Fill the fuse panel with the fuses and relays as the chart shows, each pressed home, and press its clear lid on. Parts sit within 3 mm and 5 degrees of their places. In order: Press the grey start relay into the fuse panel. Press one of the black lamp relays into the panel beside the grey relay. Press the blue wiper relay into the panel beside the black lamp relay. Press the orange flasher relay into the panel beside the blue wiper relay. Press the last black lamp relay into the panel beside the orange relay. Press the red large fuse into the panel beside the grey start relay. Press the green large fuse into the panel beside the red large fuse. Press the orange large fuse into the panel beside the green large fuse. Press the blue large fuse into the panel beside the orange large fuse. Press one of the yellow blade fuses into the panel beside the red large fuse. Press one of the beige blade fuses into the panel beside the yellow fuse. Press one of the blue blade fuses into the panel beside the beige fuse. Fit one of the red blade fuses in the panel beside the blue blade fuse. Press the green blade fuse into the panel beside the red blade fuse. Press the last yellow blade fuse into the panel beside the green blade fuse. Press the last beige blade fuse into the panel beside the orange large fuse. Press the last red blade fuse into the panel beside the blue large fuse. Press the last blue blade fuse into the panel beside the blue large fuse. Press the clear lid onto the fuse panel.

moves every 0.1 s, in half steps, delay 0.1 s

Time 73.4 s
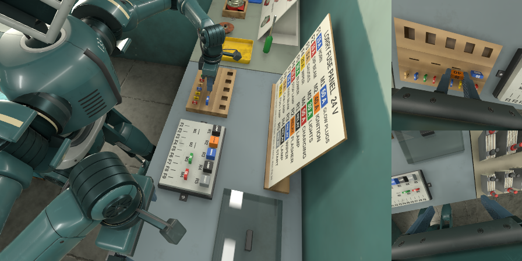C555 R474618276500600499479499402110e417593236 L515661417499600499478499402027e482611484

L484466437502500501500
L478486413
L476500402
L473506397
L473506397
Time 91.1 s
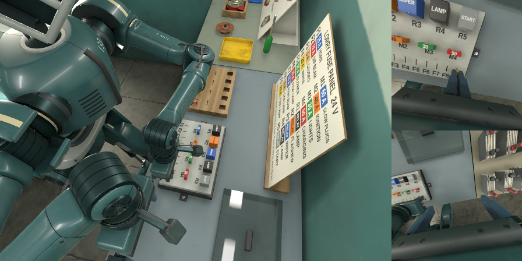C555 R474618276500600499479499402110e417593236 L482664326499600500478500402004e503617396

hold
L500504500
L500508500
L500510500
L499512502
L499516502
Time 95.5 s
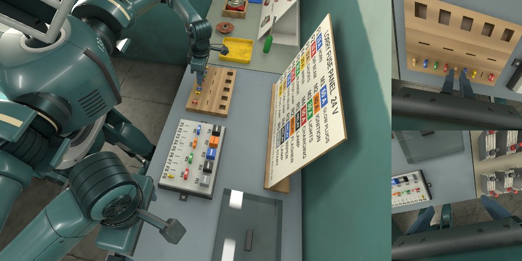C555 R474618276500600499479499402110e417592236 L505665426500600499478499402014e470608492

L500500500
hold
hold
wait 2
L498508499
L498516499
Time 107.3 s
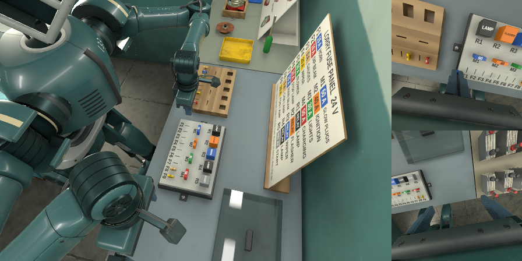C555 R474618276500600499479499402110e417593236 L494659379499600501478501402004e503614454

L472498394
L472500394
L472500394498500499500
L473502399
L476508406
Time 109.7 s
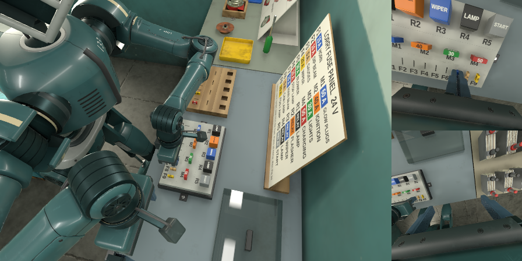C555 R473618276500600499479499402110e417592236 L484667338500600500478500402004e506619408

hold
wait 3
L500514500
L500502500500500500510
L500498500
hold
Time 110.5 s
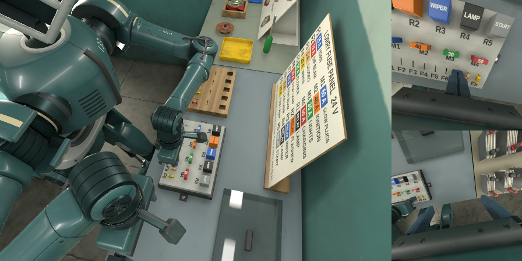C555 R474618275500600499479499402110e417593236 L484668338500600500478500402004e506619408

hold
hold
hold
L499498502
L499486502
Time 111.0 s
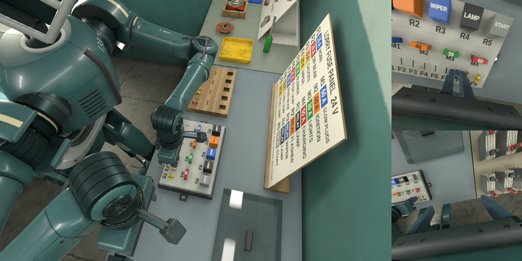C555 R474618276500600499479499402110e417593236 L484667338500600500478500402014e506619408

L502470505
L509464529
L515468559
L523482585
L524498598
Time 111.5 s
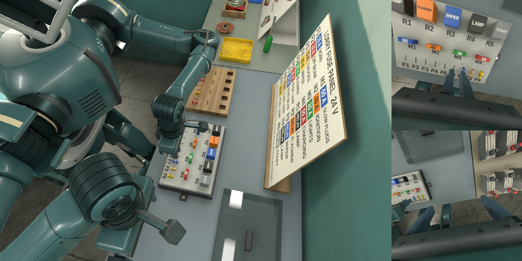C555 R474618275500600499479499402110e417593236 L486661344500600500478500402014e508615414

L527506603501500503500
L528506606
L528506606
L526506605
L526506605
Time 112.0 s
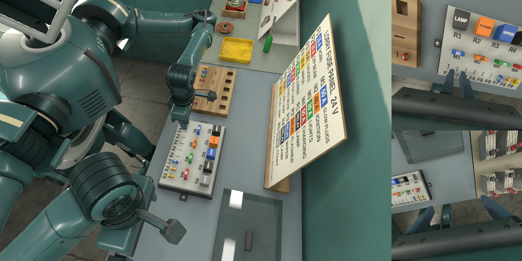C555 R474618276500600499479499402110e417593236 L492661371499600500478499402014e506615444

L526508605
L525510601
L523510589
L515518559
L508524531
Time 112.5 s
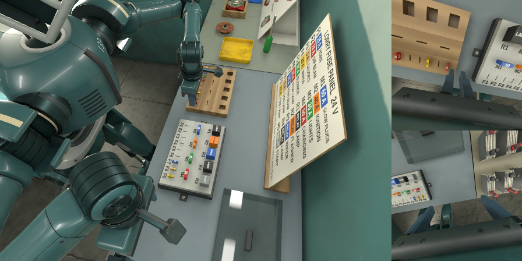C555 R474618276500600499479499402110e417593236 L498663398499600499478499402014e493613472

L504518512
hold
L500502500
hold
hold
hold
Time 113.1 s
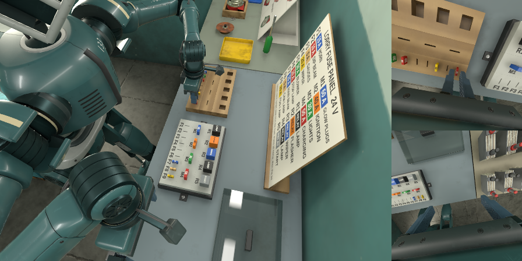C555 R474618276500600499479499402110e417593236 L499666402499600500478500402014e489614476

hold
L500506500
L500514500
L500520500
L499518497
L499510497
L500504500
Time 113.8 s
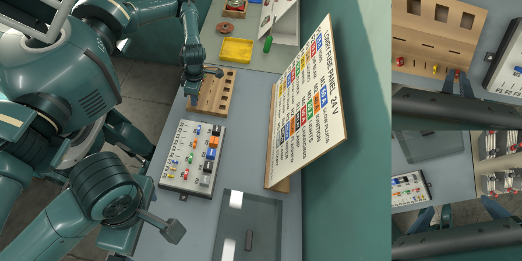C555 R474618276500600499479499402110e417593236 L499670402499600500478500402014e489615476

hold
L500500500500500500486
hold
hold
hold
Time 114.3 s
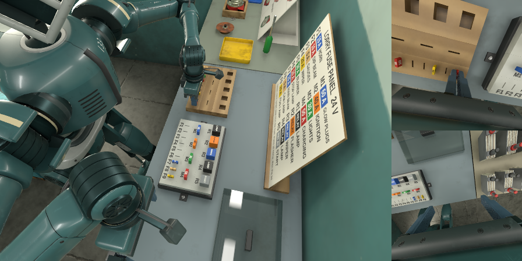C555 R474618276500600499479499402110e417593236 L499670402499600500478500402004e489615476

hold
hold
L500492500
L500476500
L498460493
L496450477
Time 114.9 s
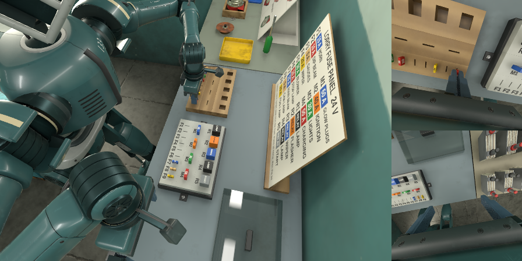C555 R474618276500600499479499402110e417593236 L499667402499600500478499402004e489615476

L489456449
L480476419
L474494401
L473498397
L473498397
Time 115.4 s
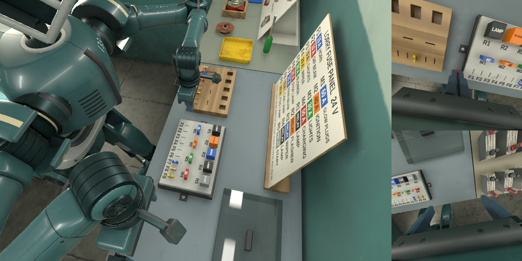C555 R474618275500600499479499402110e417593236 L495660384499600500478500402004e501614460

L473498397
L473498397
L473498397
L474502401
L478508409
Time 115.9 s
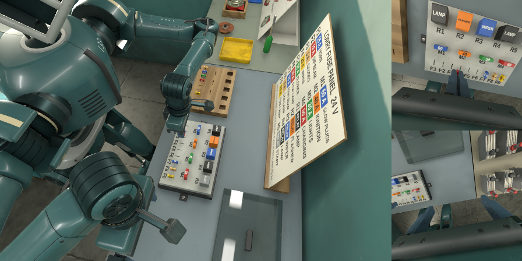C555 R474618276500600499479499402110e417593236 L489659356499600501478501402004e509616429

L484516433
L492528463
L496526488
hold
L500504500
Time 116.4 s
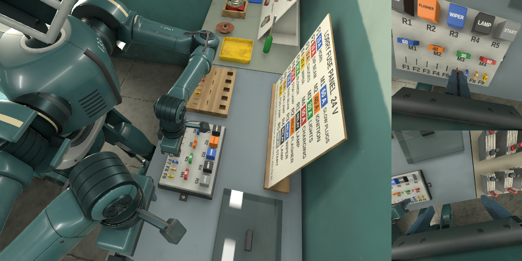C555 R474618276500600499479499402110e417593236 L486664344499600500478500402004e508618414

hold
hold
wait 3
L499502502501500498500
L499506502
L500510500
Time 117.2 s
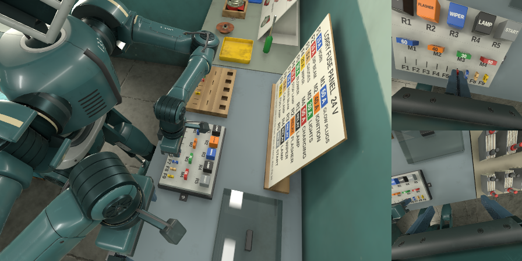C555 R474618276500600499479499402110e417593236 L486665344500600501478500402004e507618414

L500512500
L500516500
L499522502
L499530502
L499536502
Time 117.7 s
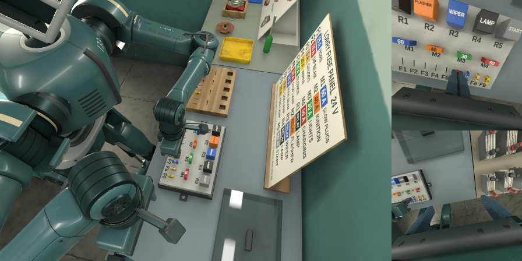C555 R474618276500600499479499402110e417592236 L486667344501600500478500402004e507619414

L499534502
hold
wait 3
L499514502
L499502502501500503510
L499498502
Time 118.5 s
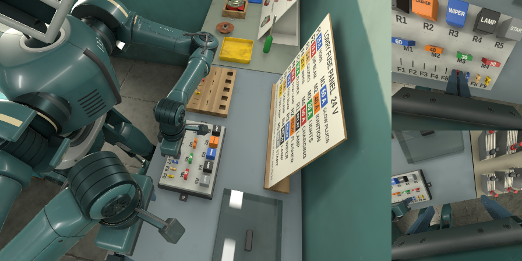C555 R473618276500600499479499402110e417593236 L486668344500600500478500402004e507619414

hold
L500498500
L501496498
L500482500
L502468507
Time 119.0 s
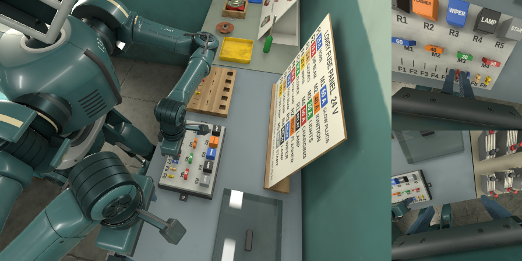C555 R474618276500600499479499402110e417593236 L486667344499600500478500402014e507619414

L511462536
L518468568
L526484594
L527498608
L528504612
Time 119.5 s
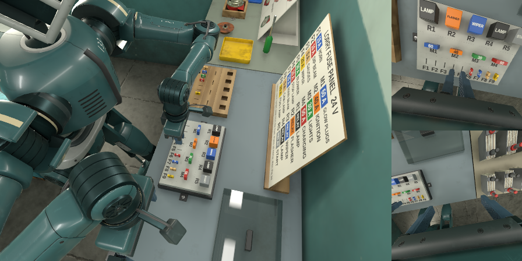C555 R474618276500600499479499402110e417593236 L489659357500600500478500402014e509615427

L529504613
L529506613
L529506613
L528504612
L529504613
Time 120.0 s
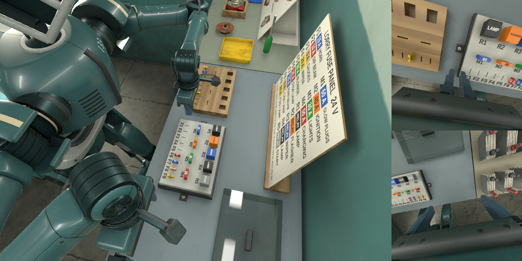C555 R474618276500600499479499402110e417593236 L496661387499600499478499402014e500614461

L529504613
L529506613
L529504613
L529504613
L527506608
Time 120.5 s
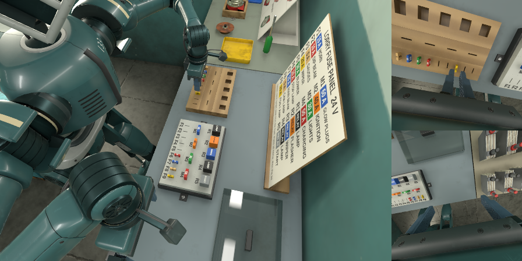C555 R474618276500600499479499402110e417593236 L503661417500600499478499402014e478609487

L524508598
L518518568
L508526537
L503520514
hold
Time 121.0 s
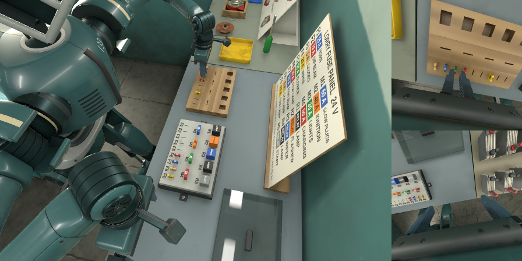C555 R474618276500600499479499402110e417593236 L508665438500600499478499402014e462605496

hold
hold
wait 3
L500508500
L501516498
L500518500
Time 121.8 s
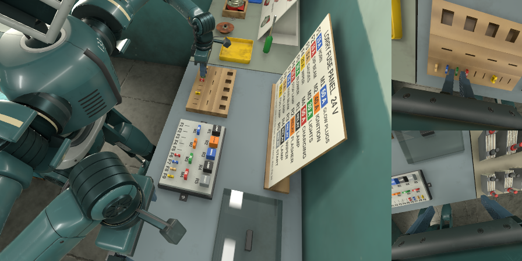C555 R474618276500600499479499402110e417593236 L508666438500600499478499402014e462605496

L500516500
L500510500
hold
hold
L500500500500500500486
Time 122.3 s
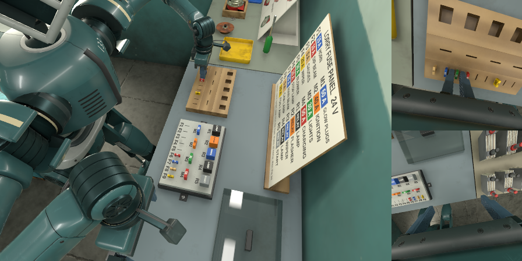C555 R474618276500600499479499402110e417593236 L508670438500600499478499402014e462606496

hold
hold
hold
L500498500
L500484500
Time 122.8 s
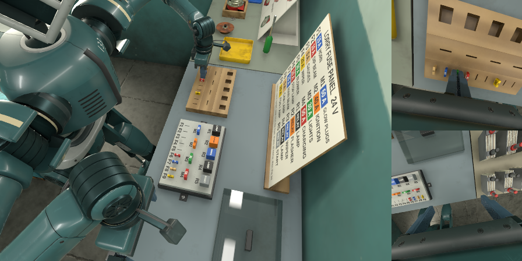C555 R474618276500600499479499402110e417593236 L508670438500600499478499402004e462606496

L499466497
L497450480
L490448458
L482466426e558504470
L477488400
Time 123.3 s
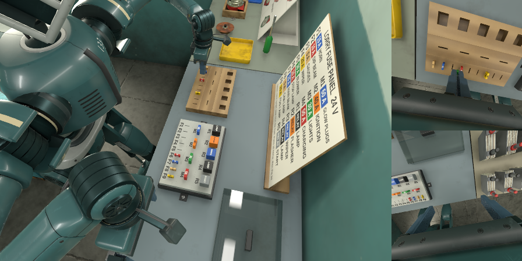C555 R474618276500600499479499402110e417593236 L507661434500600499478499402004e465605495

L472498388
L471500387
L471500387
L471500387
L471500387
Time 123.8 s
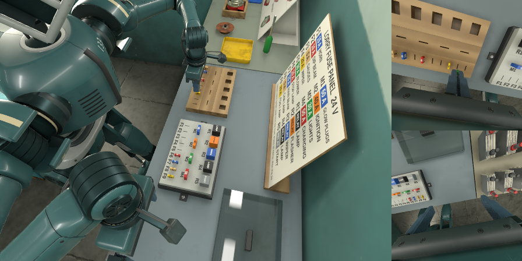C555 R474618276500600499479499402110e417592236 L500659406499600500478500402004e488611478

L472498390e568510388
L472498390
L472500388
L471500387
L471500387
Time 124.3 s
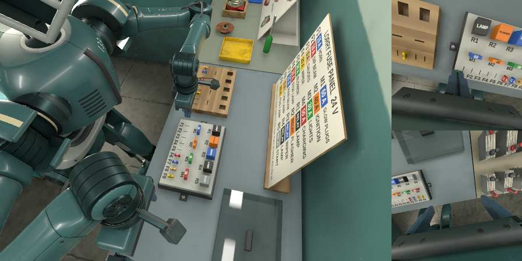C555 R474618276500600499479499402110e417592236 L494659376499600501478501402004e505614448

L472504394
L476510406
L484522439
L493532472
L498524493
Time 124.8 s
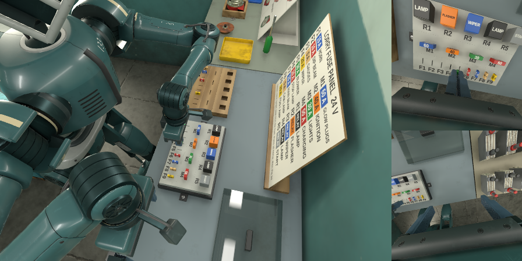C555 R474618275500600499479499402110e417592236 L487661351499600501478501402004e509616421

hold
hold
hold
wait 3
L500504500
L500508500
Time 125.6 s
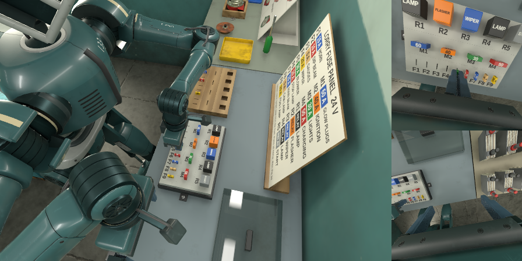C555 R474618276500600499479499402110e417593236 L487664350499600500478500402004e508618420

L499510502
L500510500
L500516500
L500524500
L500530500
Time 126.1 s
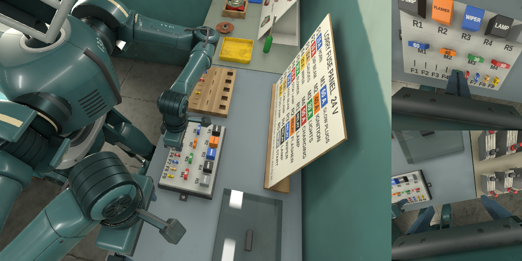C555 R474618276500600499479499402110e417592236 L487666350500600500478500402004e508619421

L500534500
L500530500
hold
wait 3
L500514500
L500502500500500500510
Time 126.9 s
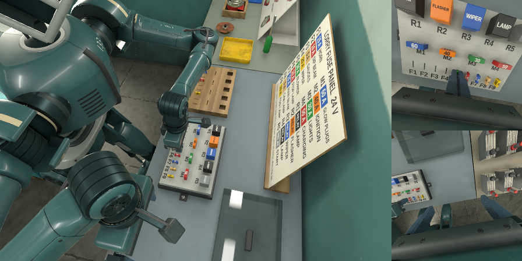C555 R473618276500600499479499402110e417593236 L487667350500600500478500402004e508619421

L500498500
hold
hold
L500496500
L500484500
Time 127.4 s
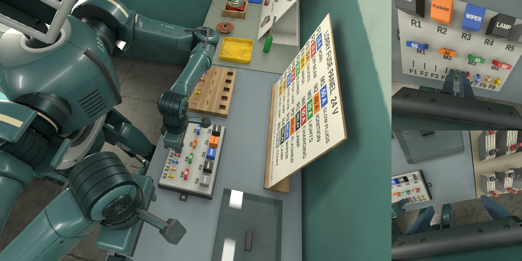C555 R474618276500600499479499402110e417593236 L487667350500600500478500402014e508619421

L502470507
L508466531
L515470559
L523482585
L526496599
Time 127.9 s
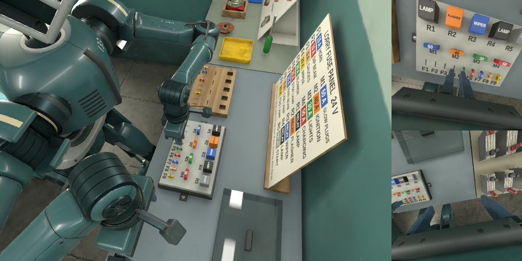C555 R474618275500600499479499402110e417592236 L489661356500600500478500402014e509615427

L528506606
L526508605
L526506605
L527506603
L527506603502498501500
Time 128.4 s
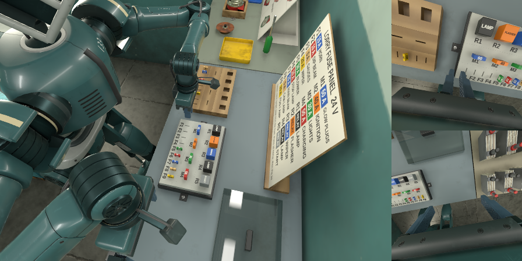C555 R474618276500600499479499402110e417593236 L495661384500600499478499402014e502614458

L527506603
L525508601
L521512588
L514520560
L508524531
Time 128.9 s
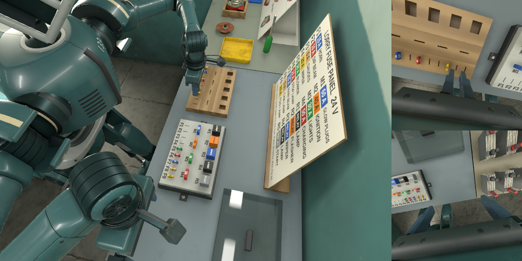C555 R474618276500600499479499402110e417593236 L501663410499600499479499402014e483611482

L504518512
hold
L500502500
hold
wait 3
L500508500
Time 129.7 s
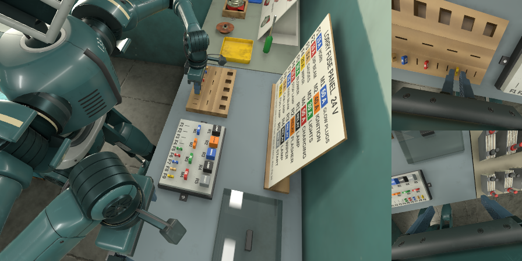C555 R474618276500600499479499402110e417592236 L502666414500600500479500402014e480611485

L498514499
L498518499
L501516498
L501512498
hold
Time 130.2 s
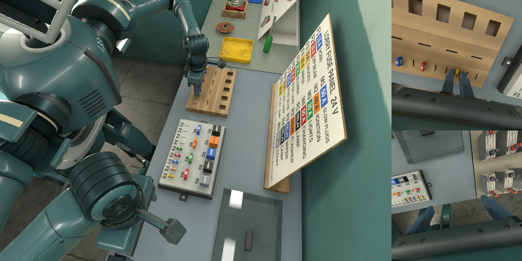C555 R474618276500600499479499402110e417592236 L502670414499600500479500402014e480612485

hold
L500500500500502500486
hold
hold
hold
L500496500
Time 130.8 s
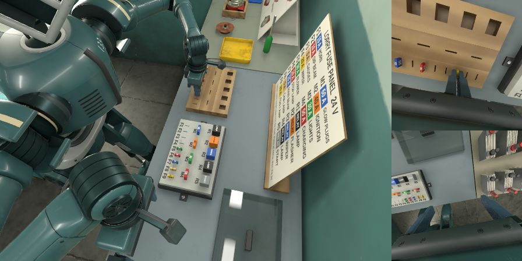C555 R474618276500600499479499402110e417592236 L502670414499600500478500402004e480613485

L500486500
L499472496
L494464475
L487462447
L481474423e564502436
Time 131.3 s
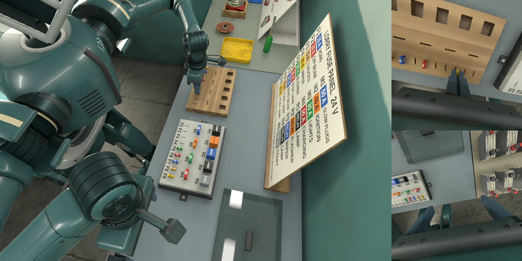C555 R474618276500600499479499402110e417592236 L502665412500600500478499402004e482612484

L478486407
L476492402
L474494401
L474494401
L475494399
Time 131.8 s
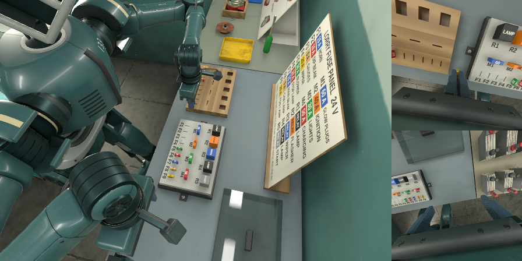C555 R474618276500600499479499402110e417593236 L496661388499600500478500402004e499614462

L475494399
L475494404
L477502411
L481510423
L488522451
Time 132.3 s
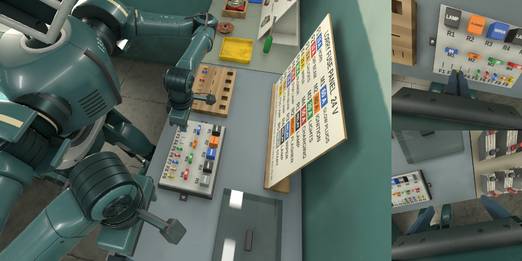C555 R474618275500600499479499402110e417593236 L490660363499600501478501402004e508615433

L495526479
L497520497
hold
hold
hold
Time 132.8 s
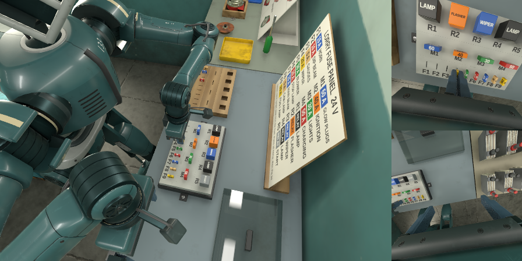C555 R474618276500600499479499402110e417593236 L489665356499600500478500402004e508618427

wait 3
L500504500
L500508500
L500510500
L500512500
L500516500
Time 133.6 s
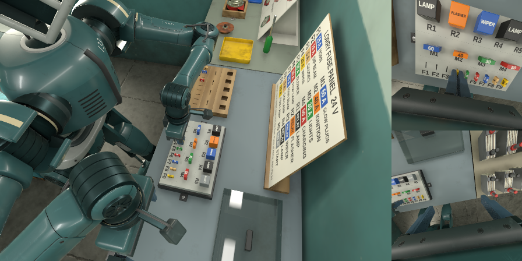C555 R474618276500600499479499402110e417593236 L489666356499600500478500402004e508619427

L500522500
L500530500
L500534500
L500532500
L499530502
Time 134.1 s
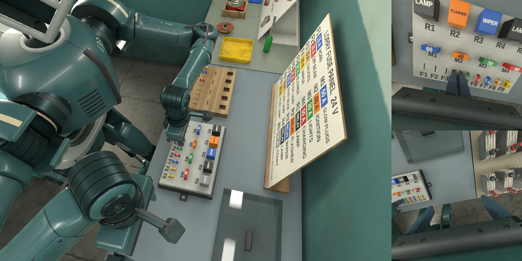C555 R473618276500600499479499402110e417593236 L489668356500600500478500403004e508620427

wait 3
L500514500
L500502500502498501510
L500498500
hold
hold
